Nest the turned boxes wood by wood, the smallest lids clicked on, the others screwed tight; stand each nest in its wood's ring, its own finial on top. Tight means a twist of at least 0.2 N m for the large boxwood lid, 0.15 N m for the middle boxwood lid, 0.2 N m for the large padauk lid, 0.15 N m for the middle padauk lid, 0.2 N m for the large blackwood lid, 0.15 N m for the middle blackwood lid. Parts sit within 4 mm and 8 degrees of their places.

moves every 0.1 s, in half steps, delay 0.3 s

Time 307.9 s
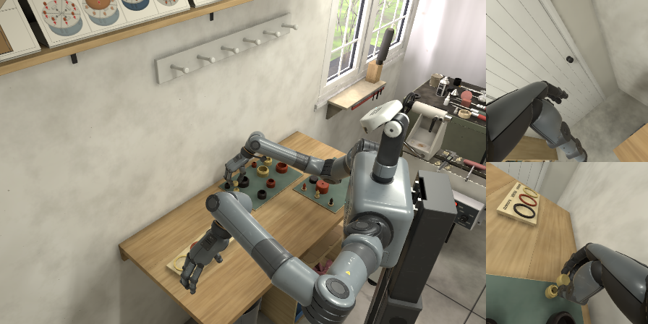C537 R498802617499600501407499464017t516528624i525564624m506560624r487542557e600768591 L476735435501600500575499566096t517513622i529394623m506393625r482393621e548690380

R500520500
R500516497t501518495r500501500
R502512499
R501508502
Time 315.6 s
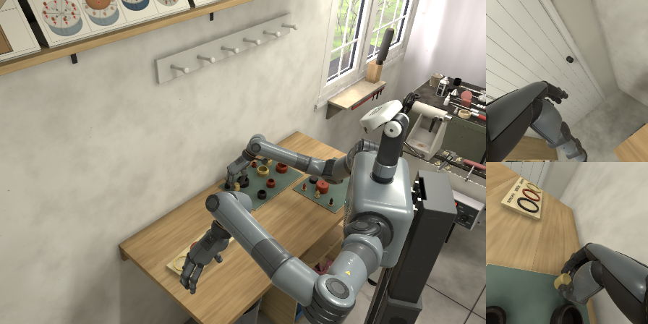C537 R501805619501600501407501465018t516530623i525565625m506563624r486542557e601767592 L476735435501600500575499566096t517513622i529394623m506393625r482393621e548690380

R576498609500532500500
R576502609500534500500
R576502606500534500500
R576500606502534499500
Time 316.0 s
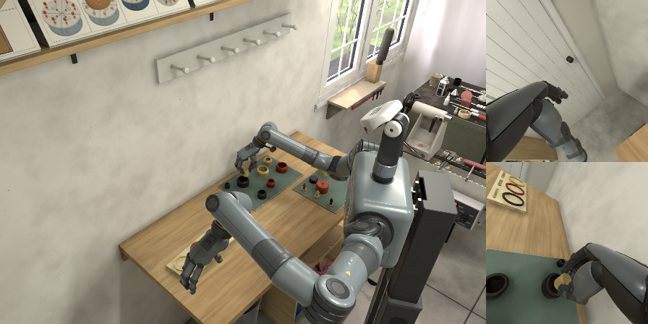C537 R513797636500600501402501481018t516530623i525565625m506563624r486542557e609766595 L476735435501600500575499566096t517513622i529394623m506393625r482393621e548690380

R573500603502532499500
R561498584500526500500
R544496560500520500500
R522494534502512499500
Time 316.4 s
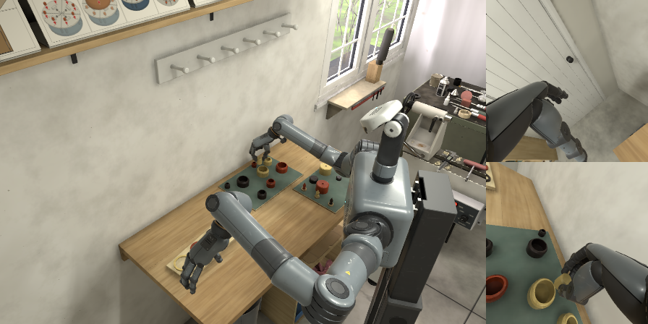C537 R530797660501600501400501507018t516530623i525565625m506563624r486542557e615763598 L476735435501600500575499566096t517513622i529394623m506393625r482393621e548690380

R509496514
hold
hold
hold
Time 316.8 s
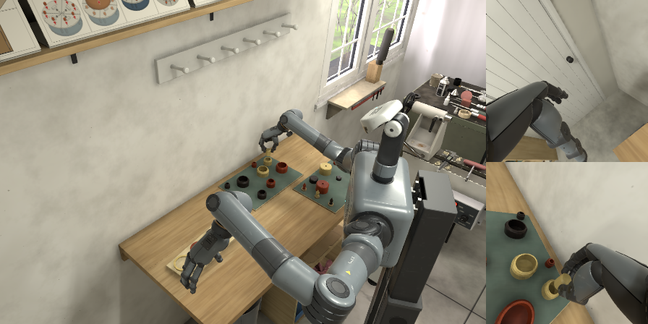C537 R540796675501600501403501523018t516530623i525565625m506563624r486542557e617760601 L476735436501600500575499566096t517513622i529394623m506393625r482393621e548690380

Rt503516496i499491497
R502502499
R499516496
R499528496
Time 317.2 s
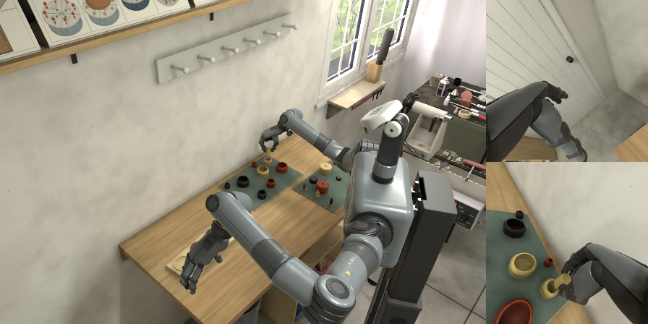C537 R540796675501600501403501523018t516530623i525565625m506563624r486542557e617760601 L476735435501600500575499566096t517513622i529394623m506393625r482393621e548690380

R500530497
R499524498
R499518498
R500514500
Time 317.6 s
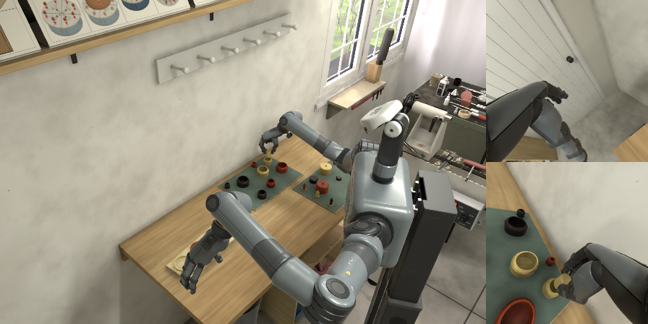C537 R540800674501600501403501522018t517530624i525565624m506563624r486542557e617761600 L476735435501600500575499566096t517513622i529394623m506393625r482393621e548690380

R500512500
R500510500
hold
hold
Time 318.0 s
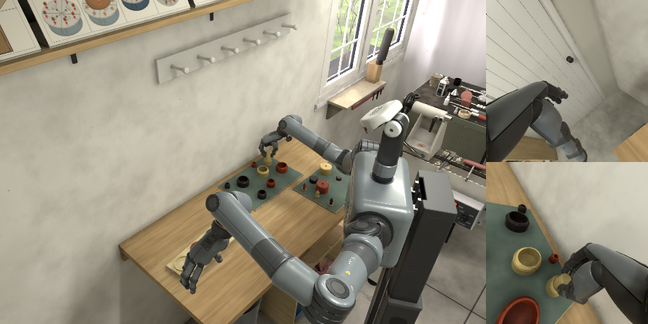C537 R540804674501600501403501522018t517530624i525565624m506563624r486542557e616762600 L476735436501600500575499566096t517513622i529394623m506393625r482393621e548690380

hold
R500506500t501508498i500496499m500496499
R500512500t500499500i500499500m500499500
R500510500i500501500m500501500
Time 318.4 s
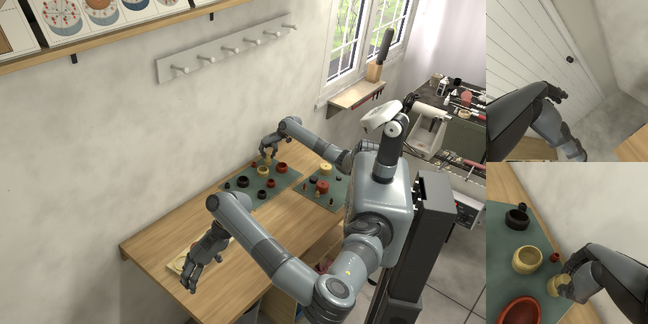C537 R540805674501600501403501522018t517530624i525565624m506563624r486542557e616762599 L476735436501600500575499566096t517513622i529394623m506393625r482393621e548690380

R500506500t500499500i500502500m500502500
Rt500499500i500503500m500503500
Rt500498500i500503500m500503500
Rt500492500i501508500m500510500r500499504
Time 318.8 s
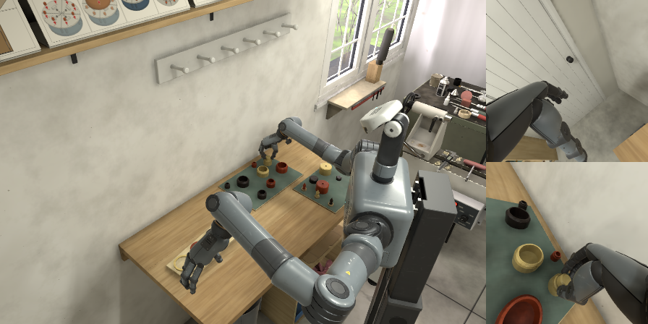C537 R540807674501600501403501523022t517527624i525567625m506565625r486542557e616762599 L476735436501600500575499566096t517513622i529394623m506393625r482393621e548690380

R504496499t500487500i501513500m500514500r500499505
R523480497t500488500m500512500r500499505
R547466495i501505500r500499505
R586470489r500499504
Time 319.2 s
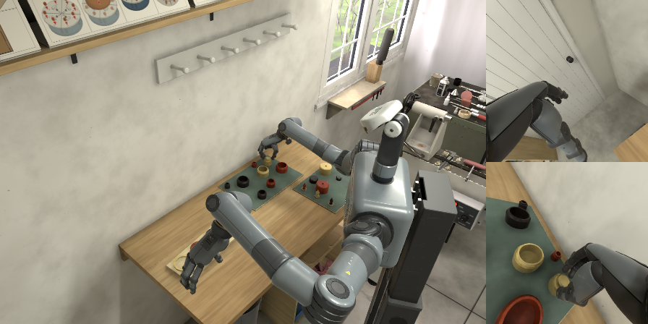C537 R540807674501600501403501522033t517522624i526573625m506572625r487542559e616762599 L476735435501600500575499566096t517513622i529394623m506393625r482393621e548690380

R619482485r500499503
R634494484r500500502
R635500482e581510454
R634500484
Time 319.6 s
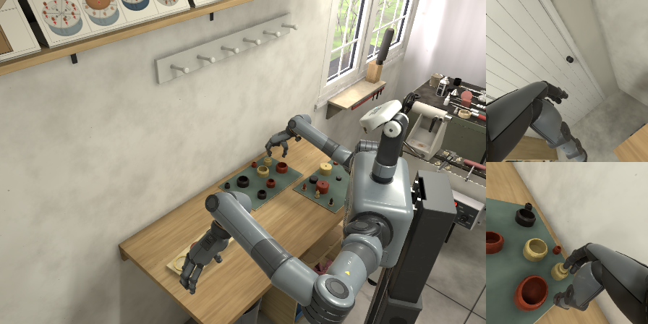C537 R554802672501600502403501522051t517513624i527581625m506581625r487540565e626763597 L476735435501600500575499566096t517513622i529394623m506393625r482393621e548690380

R633502482
R633502482
R633502482
R635502482
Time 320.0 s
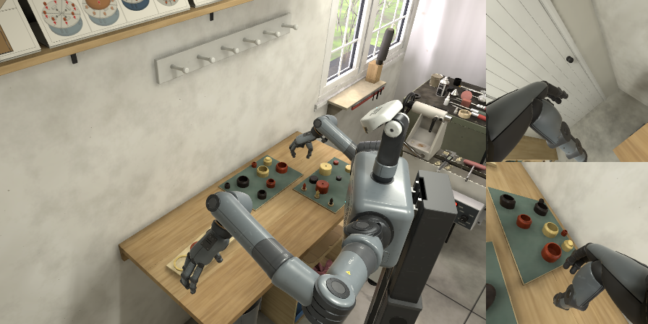C537 R583801669501600502402500522052t517513624i527581625m506581625r487540567e645765588 L476735436501600500575499566096t517513622i529394623m506393625r482393621e548690380

R633500482
R633502482
R627504482
R604506485
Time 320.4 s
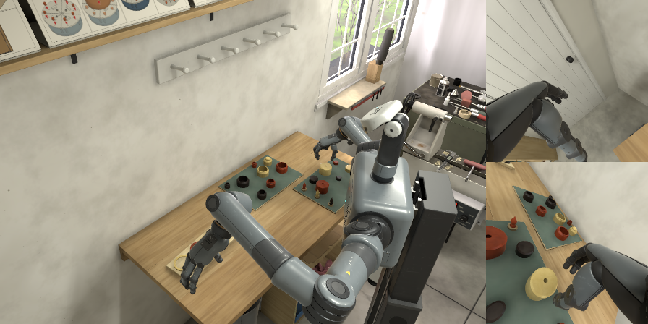C537 R612801665501600502402500522052t517513624i527581625m506581625r487540567e659763578 L476735435501600500575499566096t517513622i529394623m506393625r482393621e548690380

R575508491
R540506496
R514506499
hold
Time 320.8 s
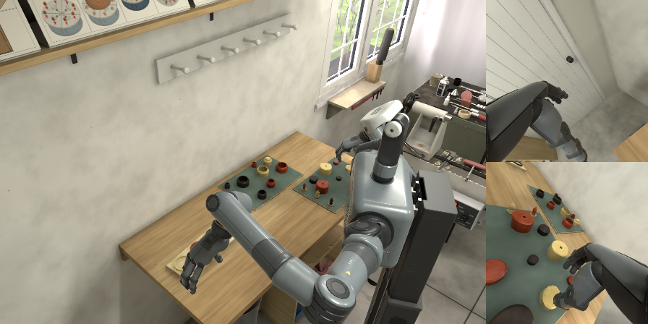C537 R639802662501600501402500522052t517513624i527581625m506581625r487540567e668759571 L476735435501600500575499566096t517513622i529394623m506393625r482393621e548690380

hold
hold
hold
R500522500
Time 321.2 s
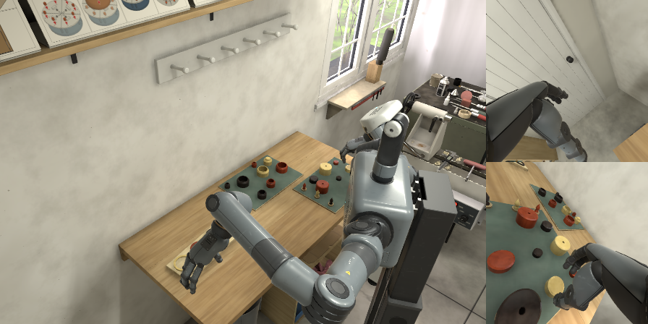C537 R641803662501600501402501522052t517513624i527581625m506581625r487540567e669759571 L476735436501600500575499566096t517513622i529394623m506393625r482393621e548690380

R497542500
R497544500
R498534501
R500524500
R500512500501500502500
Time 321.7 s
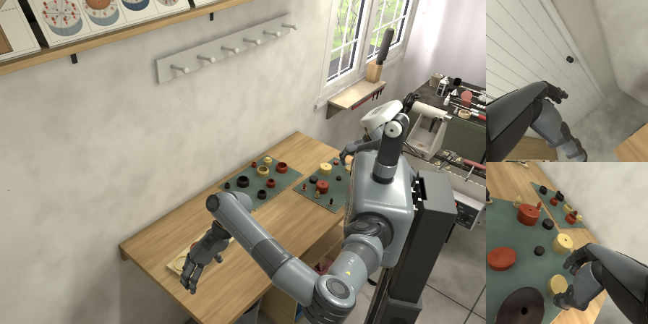C537 R641808661501600501402501522052t517513624i527581625m506581625r487540567e667760571 L476735435501600500575499566096t517513622i529394623m506393625r482393621e548690380

R500504500
hold
hold
R502500499t500505500i500495500m500495500
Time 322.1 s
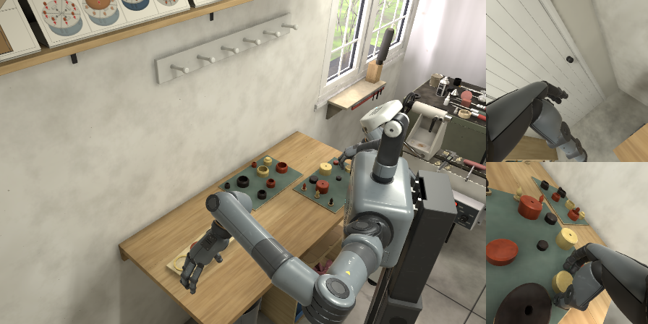C537 R641813662501600501402500522052t517513624i527581625m506581625r487540567e666761571 L476735435501600500575499566096t517513622i529394623m506393625r482393621e548690380

hold
Rt500505500i500495500m500495500
Rt500504500i500495500m500495500
Rt500504500i500495500m500495500
Rt500504500i500495500m500494500
